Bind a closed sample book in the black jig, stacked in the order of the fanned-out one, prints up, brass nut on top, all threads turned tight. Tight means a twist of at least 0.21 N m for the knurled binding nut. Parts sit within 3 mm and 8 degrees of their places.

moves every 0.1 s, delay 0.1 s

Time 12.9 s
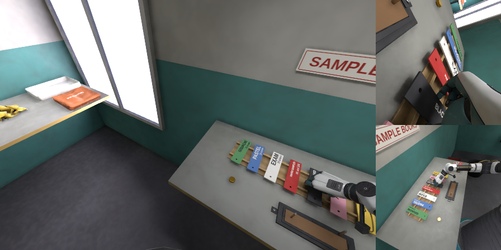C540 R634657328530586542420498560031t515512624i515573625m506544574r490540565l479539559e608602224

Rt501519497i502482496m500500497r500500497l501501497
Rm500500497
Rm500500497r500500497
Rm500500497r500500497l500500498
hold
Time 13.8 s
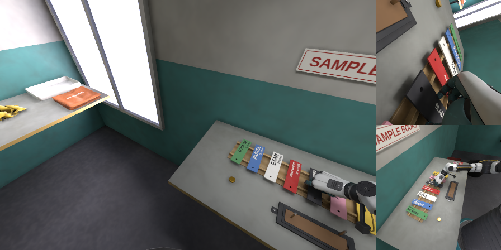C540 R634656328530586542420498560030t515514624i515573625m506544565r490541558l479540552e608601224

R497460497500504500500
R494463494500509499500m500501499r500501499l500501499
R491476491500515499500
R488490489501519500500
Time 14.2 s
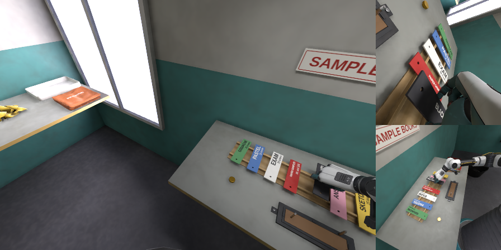C540 R634643327534586539425499567030t515514624i515573625m506545563r490542556l478541551e614590219

R487496489501520500500
R486498490501519500500
R487498490501520500500
R488498489501521500500
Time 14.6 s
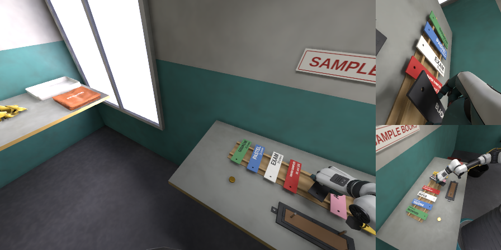C540 R630642322543585529446499584030t515514624i515573625m506545563r490542556l478542551e617582212

R489499489500521499500
R489499489500521499500
R489498489501521499500
R489498488501521499500
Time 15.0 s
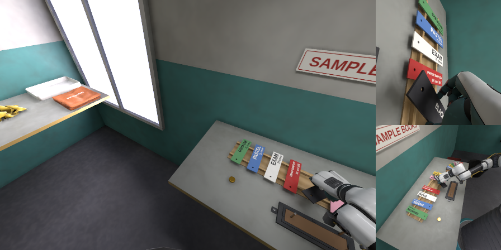C540 R626642317550585516472499596030t515514624i515573625m506545563r490542556l478542551e613590208

R488498488500521499500
R487499487500521499500
R487499486499521499500
R486499484499521499500
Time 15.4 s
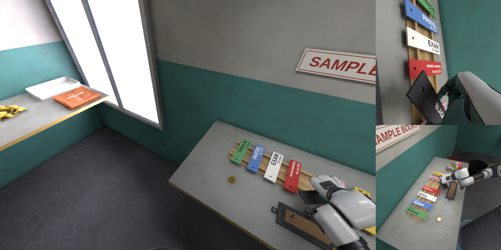C540 R622641311554584502500498600030t515514624i515573625m506545563r490542556l478542551e601607207

R484498483499521498500
R483499480499521498500
R482499478499520498500t500518497r499501500
R481499476499520498500
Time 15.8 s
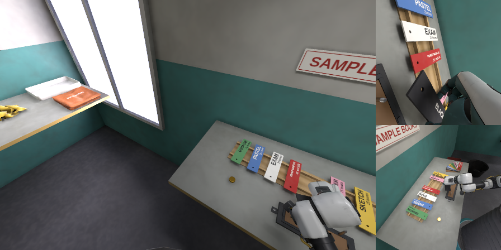C540 R616641303553583485529499596030t515514624i515573625m506545563r490542556l478542551e583624211

R481500477499519499500
R483503480499516499500
R488509486499511499500
R493512492499506499500
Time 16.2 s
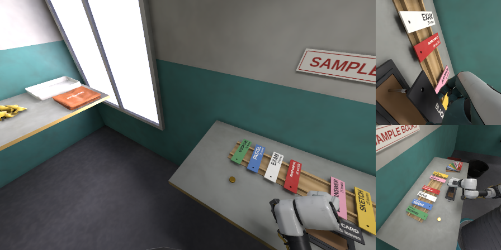C540 R609642294549583473551499586030t515514624i515573625m506545563r490543556l478542551e565632214

R497507497
hold
hold
hold
hold
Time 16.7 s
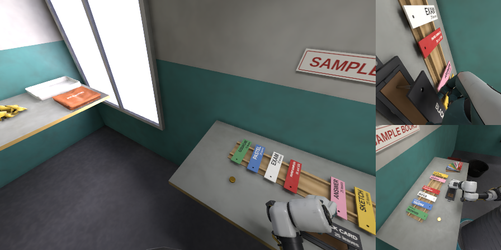C540 R608645292549582470553499585030t515514624i515573625m506545563r490543556l478542551e560634214

hold
R499499501
hold
hold
R499499501
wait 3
R499500501500501500500
R499502501
R498503501500502500500
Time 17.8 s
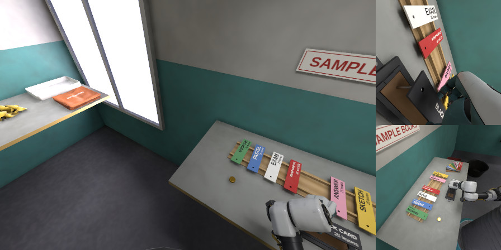C540 R608646293548582470554499584030t515514624i515573625m506545563r490543556l478542551e560634214

R498503501
R498503501
R499504501
R499505500
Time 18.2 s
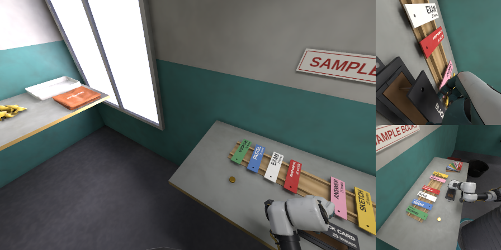C540 R608647293548582469555499583030t515514624i515573625m506545563r490543556l478542551e559634214

R499505500
R499504500
R499504501
R499505501
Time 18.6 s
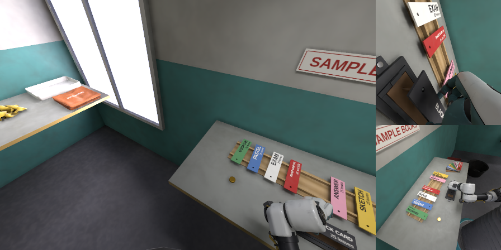C540 R608650293548582469555499583030t515514624i515573625m506545563r490543556l478542551e558634214

R499505500
R499505500
R499504500
R499504501
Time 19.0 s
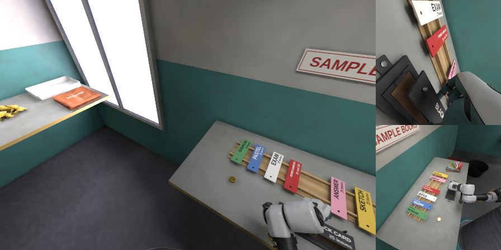C540 R608652293548582469555499583030t515514624i515573625m506545563r490543556l478542551e558634213

R499504501
R499505501
R499505500
R499505500
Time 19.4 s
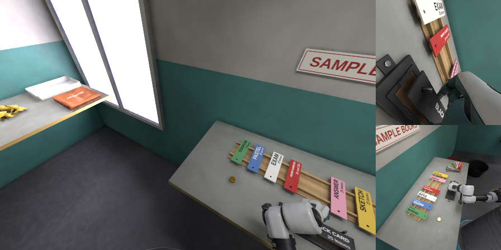C540 R608654293548582469555499583030t515514624i515573625m506545563r490543556l478542551e557634212

R499504500
R499504500
R499504501
R499503501
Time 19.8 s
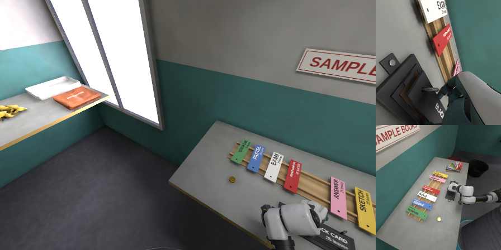C540 R608657293548582469555499583030t515514624i515573625m506545563r490543556l478542551e556634212

hold
hold
Rt501515498i502485497
Rt501506499i501494499
Rt500499500i500501500
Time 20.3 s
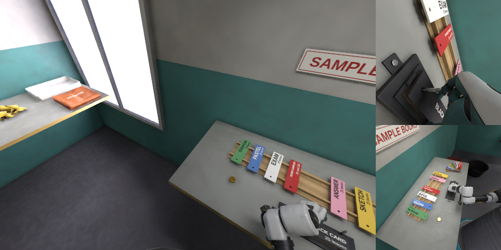C540 R608658293548582470555499583030t515514624i515573625m506545563r490543556l478542551e556634212

Rt500497500i500503500
Rt500496500i500505500
Rt500488500i500516500m500499505r500499504l500499501
Rt500491500i500518500m500498507l501498505
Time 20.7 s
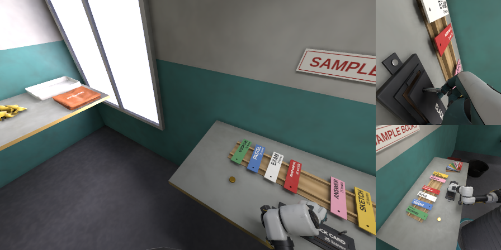C540 R608658293548582470555499583035t515510624i515576625m506545563r490543556l478542551e556634212

Rt500496500i500510500m500498508r500498507l500498504
R499498500t500502500i500501500m500500506
R499492500m500501504r500501503l500499505
R499483500m500501503r500500502
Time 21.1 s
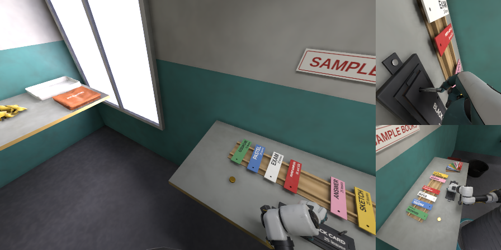C540 R608658293548582469555499583048t515503624i515590625m506543571r490541563l478540555e556634212

R499472502r500500502l501500504
R498464504500498500500
R499465511500492500500
R499474519500485500500r500499501
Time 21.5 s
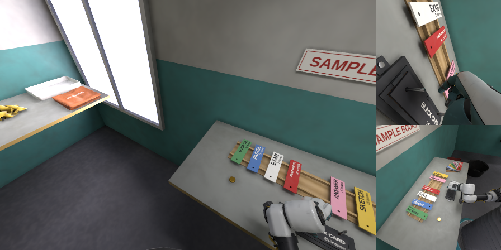C540 R608648293548582470554499584047t515505624i515589626m506544574r490541565l479539559e558634214

R500485524500481500500
R500493526500479501500
R500498526501479501500
R500499526501479501500
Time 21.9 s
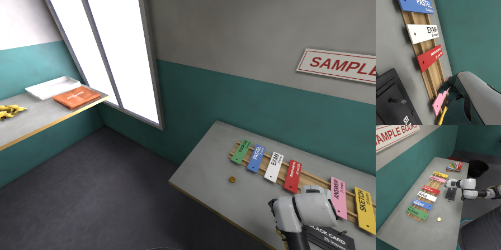C540 R608642302553583482534499594047t515505624i515589626m506544574r490540566l479539560e565633217

R500499526501479500500
R500498526500479500500
R499498526500479501500
R499498527500479501500
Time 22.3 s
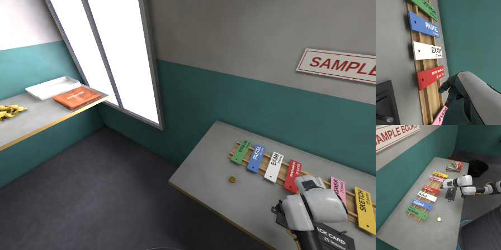C540 R609642313556583498505499600047t515505624i515589626m506544574r490540566l479539560e574629217

R498499528500479501500
R496499528500479501500
R494498529501479501500
R493498530501479501500
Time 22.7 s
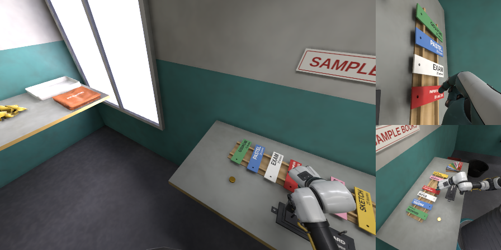C540 R608642324553584513476499597047t515505624i515589626m506544574r490540566l479539560e582626221

R490499532500480501500
R487499534500479501500
R481498536500479501500
R477498538500479501500
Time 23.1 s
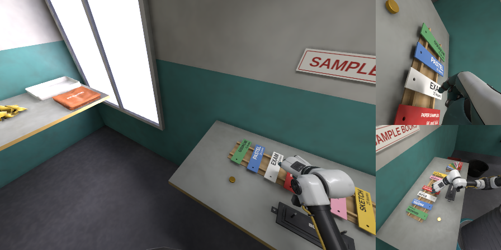C540 R605642338546584528450499587047t515505624i515589626m506544574r490540566l479539560e583625230

R471498542499479501500
R467499544499480501500
R465499542499482501500
R468501538500484500500
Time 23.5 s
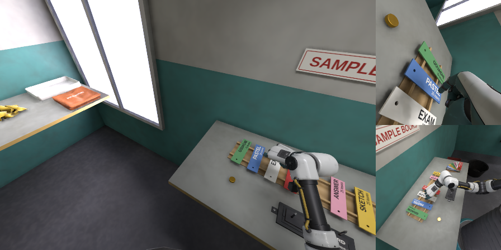C540 R594642354535585539428498569047t515505624i515589626m506544574r490540566l479539560e575625249

R477507526500488500500
R486514515500492500500
R494512505
hold
